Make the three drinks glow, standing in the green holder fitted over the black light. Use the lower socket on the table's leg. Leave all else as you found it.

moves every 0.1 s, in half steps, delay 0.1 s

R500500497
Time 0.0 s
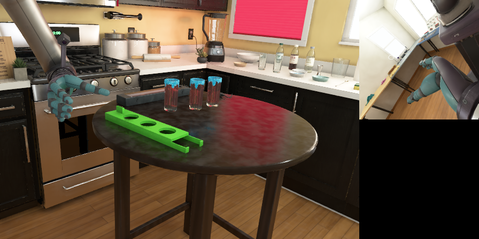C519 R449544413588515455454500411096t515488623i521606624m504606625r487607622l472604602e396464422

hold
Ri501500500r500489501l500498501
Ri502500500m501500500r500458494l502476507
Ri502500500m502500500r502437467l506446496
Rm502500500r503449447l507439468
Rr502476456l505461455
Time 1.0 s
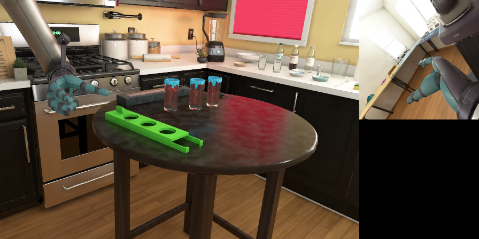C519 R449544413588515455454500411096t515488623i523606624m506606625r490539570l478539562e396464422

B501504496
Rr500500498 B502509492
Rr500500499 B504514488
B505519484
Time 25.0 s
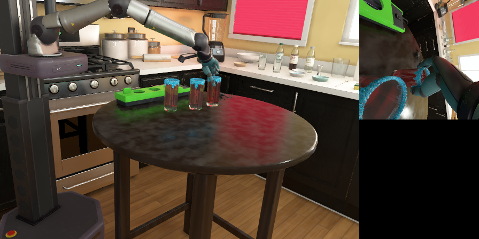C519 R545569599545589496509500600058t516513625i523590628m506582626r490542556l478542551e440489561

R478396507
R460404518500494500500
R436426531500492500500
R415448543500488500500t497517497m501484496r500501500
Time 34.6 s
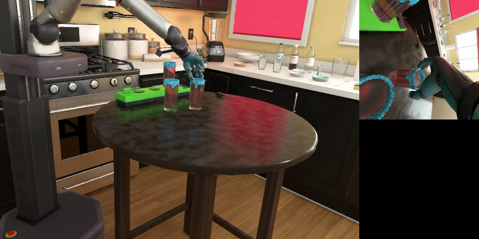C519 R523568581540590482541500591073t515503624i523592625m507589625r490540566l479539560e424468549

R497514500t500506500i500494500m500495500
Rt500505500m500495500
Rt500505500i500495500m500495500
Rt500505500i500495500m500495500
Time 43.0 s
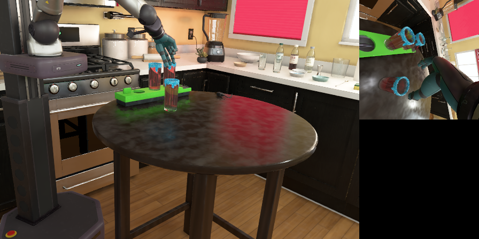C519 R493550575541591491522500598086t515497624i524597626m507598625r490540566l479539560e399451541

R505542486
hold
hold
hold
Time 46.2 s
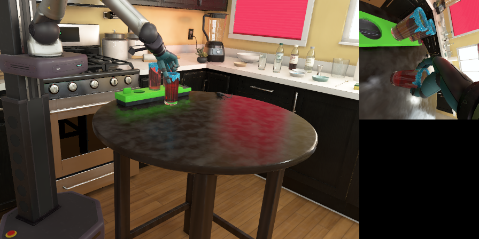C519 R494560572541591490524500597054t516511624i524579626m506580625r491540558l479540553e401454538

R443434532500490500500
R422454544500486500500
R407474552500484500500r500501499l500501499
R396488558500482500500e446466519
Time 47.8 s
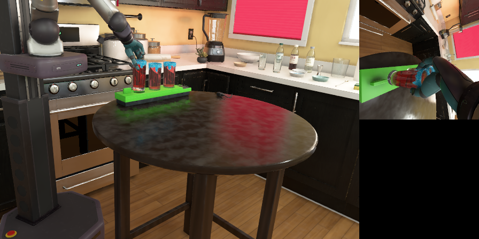C519 R455556596542591499500500600054t516511624i524579626m506580625r490542556l478542551e383443542

hold
hold
hold
hold
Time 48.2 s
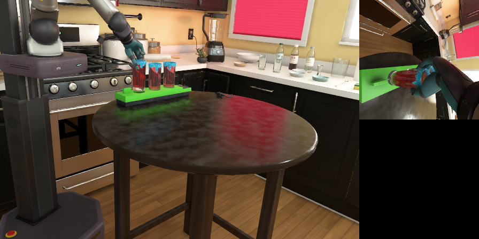C519 R455556596542591499500500600054t516511624i524579626m506580625r490542556l478542551e383443542

hold
hold
hold
hold
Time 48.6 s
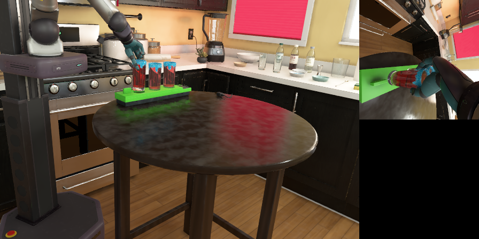C519 R455556596542591499500500600054t516511624i524579626m506580625r490542556l478542551e383443542

hold
hold
hold
hold
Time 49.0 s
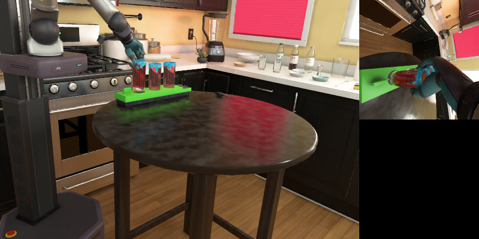C519 R455556596542591499500500600054t516511624i524579626m506580625r490542556l478542551e383443542

hold
hold
R494500500501500498500
R492504501
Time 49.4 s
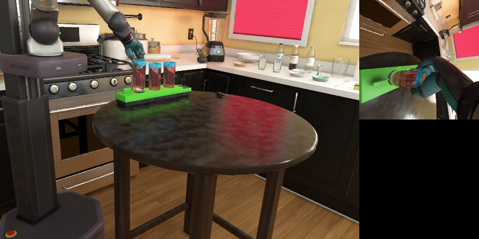C519 R455556596542591499500500600054t516511624i524579626m506580625r490542556l478542551e383443542

R492508501
R493510499501500498500
R496510499
R496512499
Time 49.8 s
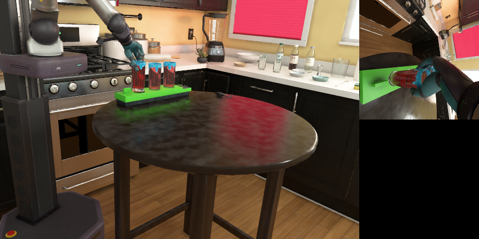C519 R455558596543590500500500600054t516511624i524579626m506580625r490542556l478542551e384445539

R497510500
R497512500
R497508500
hold
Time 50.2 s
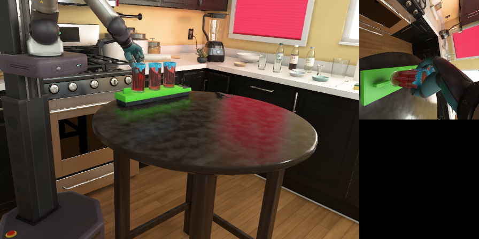C519 R455560596543590500500499600054t516511624i524579626m506580625r490542556l478542551e386447536

Rt499521497m500489497r500501499
hold
hold
hold
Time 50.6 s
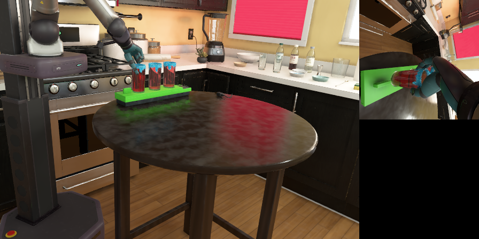C519 R455561596543590500500499600054t515511624i524579626m507580625r490543556l478542551e387447536

R498498499t500513499i499493499m500493499
Rt500502500i500499500m500499500
Rt500498500i500502500m500502500
R497494497t500496500i500504500m500504500
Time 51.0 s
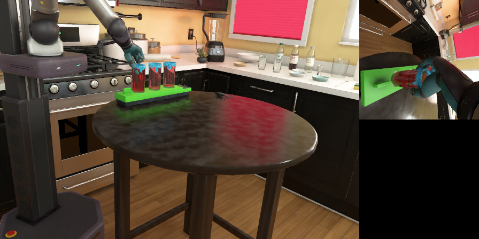C519 R455561596543590500500499600056t515509624i524580626m507581626r490543556l478542551e387447536

R497478497t500493500i500509500m500508500r500499502l500499501
R497454500t500485500i499518500m500516500l500499504
R497422500t500490500i499514500m500513500r500499505l500499503e434446575
R497394500i499507499l501499505
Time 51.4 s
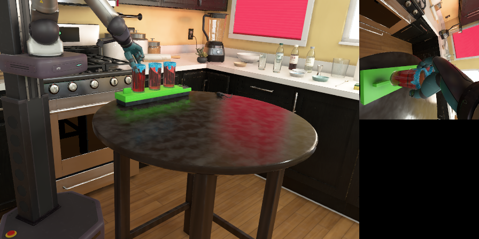C519 R455557596543590500500499600082t515498625i524595626m507594626r490542558l478541553e382443541

R497376500r500499507l501499504
R496374502r500499505l501499504
R496392502m499500500r500499504
R497416500
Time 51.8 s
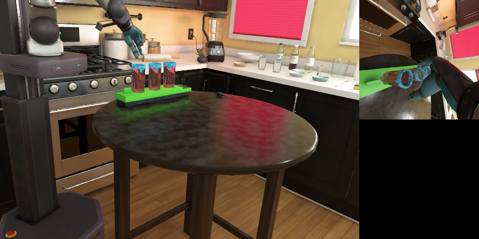C519 R455537596543590500501500600087t515496625i523597625m507598626r490540565l479539558e366434562

R497448500l500500501
hold
R498492499
hold
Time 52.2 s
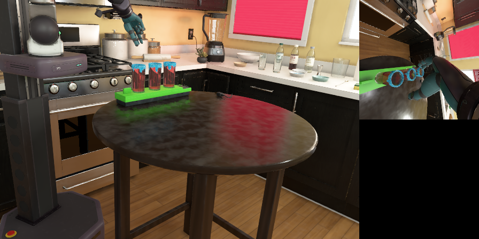C519 R455529596543590500500500600087t515496625i523597625m506598626r490540566l479539560e362433569

hold
hold
Rm500499500
Rt500498500i498503500m499484497
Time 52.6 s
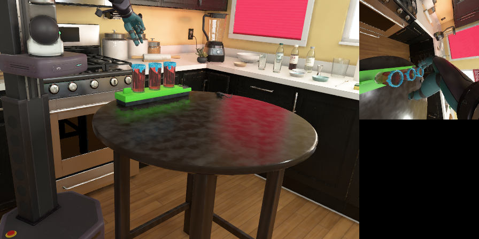C519 R455529596543590500500499600087t515496625i523597625m506598626r490540566l479539560e362433569

Rt500495500i495506500m499459482
Rt500493499i493507499m500453464
Rt500494499i494504499m501465454
hold
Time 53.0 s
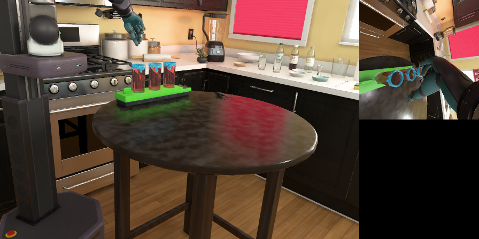C519 R455529596543590500500499600073t515490624i518605624m505552599r490540566l479539560e362433569

hold
Rm500499496
hold
Rm500500499
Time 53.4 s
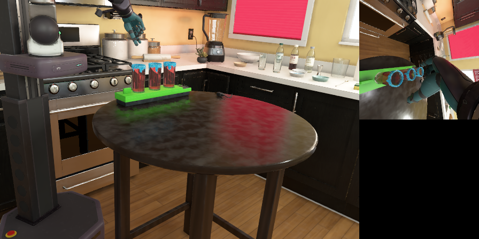C519 R455529596543590500500499600071t515488623i515605624m506543575r490540566l479539560e362433569

hold
hold
hold
hold
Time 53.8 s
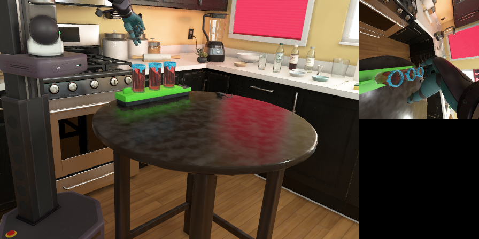C519 R455529596543590500500499600071t515488623i515605624m506543574r490540566l479539560e362433569

hold
hold
hold
hold
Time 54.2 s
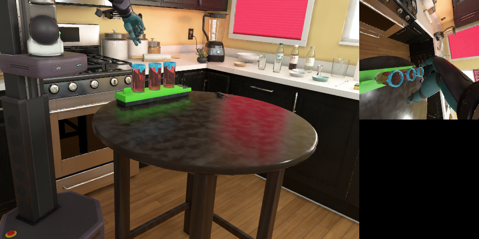C519 R455529596543590500500499600071t515488623i515605624m506543574r490540566l479539560e362433569

hold
hold
hold
hold
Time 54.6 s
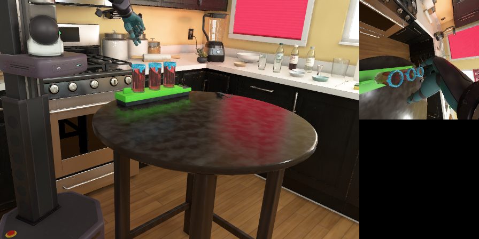C519 R455529596543590500500499600071t515488623i515605624m506543574r490540566l479539560e362433569

hold
hold
hold
hold
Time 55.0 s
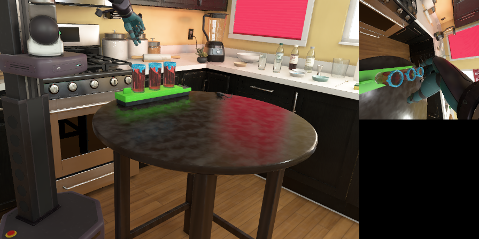C519 R455529596543590500500499600071t515488623i515605624m506543574r490540566l479539560e362433569

hold
hold
hold
B500502499
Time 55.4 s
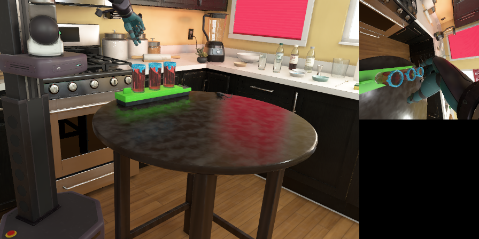C519 R455529596543590500500499600071t515488623i515605624m506543574r490540566l479539560e362433569

B501507497
B503514494
B505523490
B507531487
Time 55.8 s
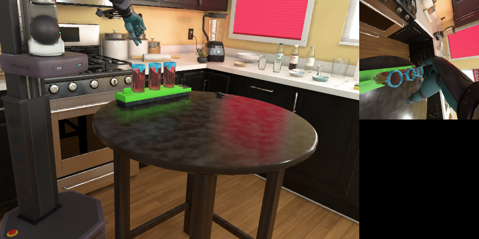C519 R457528597543590500502499600071t515488623i515605624m506543574r490540566l479539560e365433573

B508538484
B509544481
B511550478
B512556475
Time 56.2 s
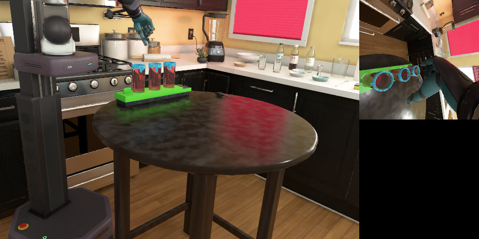C519 R468529606543590498507499600071t515488623i515605624m506543574r490540566l479539560e376433586

B513561473
B514564471
B515567470
B516570469
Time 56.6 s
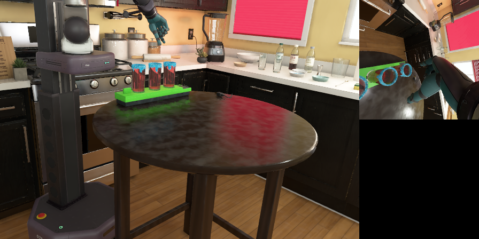C519 R486529617543590494515499599071t515488623i515605624m506543574r490540566l479539560e393433605

B516572469
B516572469
B516572469
B516571469
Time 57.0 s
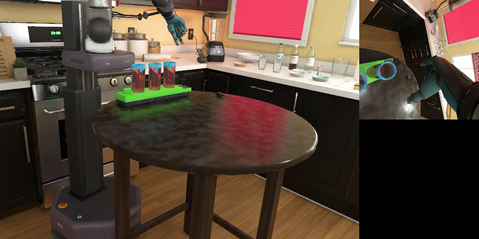C519 R508529628542590490524499597071t515488623i515605624m506543574r490540566l479539560e414433625

B516569469
B515565471
B514561473
B513557475
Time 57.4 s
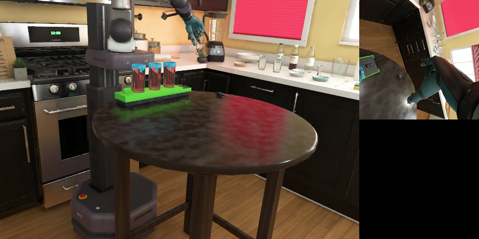C519 R529529636541590487532500595071t515488623i515605624m506543574r490540566l479539560e435433641

B511553477
B510547479
B508540482
B507533486
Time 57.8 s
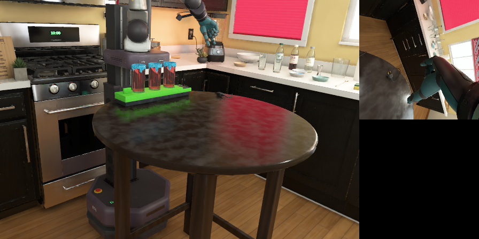C519 R546529642540590484538500592071t515488623i515605624m506543574r490540566l479539560e451433652

B505525489
B504518492
B502510495
hold
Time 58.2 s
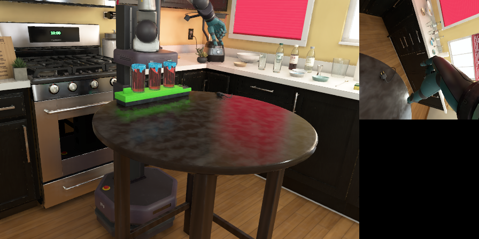C519 R554529643539590483541499591071t515488623i515605624m506543574r490540566l479539560e458433656

B499503497
B497507492
B496512487
B495516483
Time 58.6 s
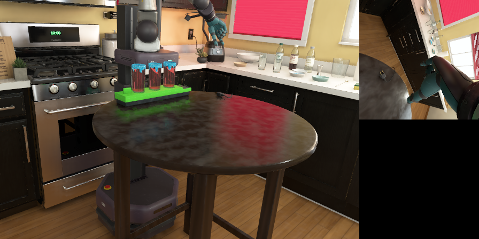C519 R554529643539590482542499591071t515488623i515605624m506543574r490540566l479539560e459433658

B494519479
B492523474
B491527469
B490532465
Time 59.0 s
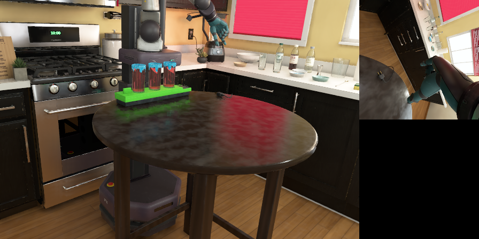C519 R556529644538590480548499588071t515488623i515605624m506543574r490540566l479539560e463433666

B490535461
B489539457
B488542453
B486545450
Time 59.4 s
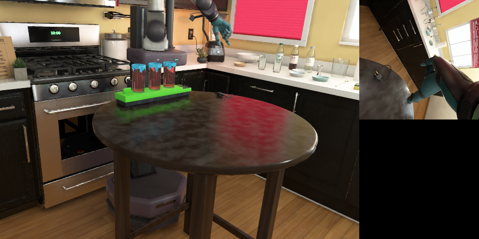C519 R561529645535590475558499581071t515488623i515605624m506543574r490540566l479539560e471433678

B486548446
B485552443
B485555439
B484558436
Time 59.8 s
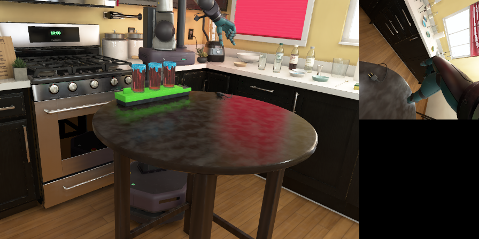C519 R567529645531590470571499571071t515488623i515605624m506543574r490540566l479539560e484433692

B483561433
B482563431
B482565428
B482567426
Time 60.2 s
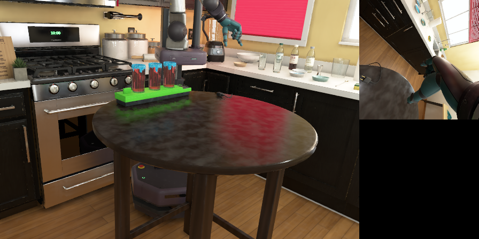C519 R574529644524590465583499556071t515488623i515605624m506543574r490540566l479539560e502433707

B482569424
B482571422
B481572420
B481573419
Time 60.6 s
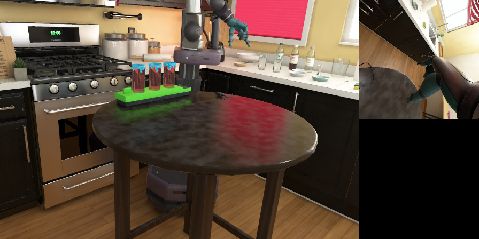C519 R582529641516590460593499536071t515488623i515605624m506543574r490540566l479539560e526433719

B480574418
B480576417
B480576416
B481576416
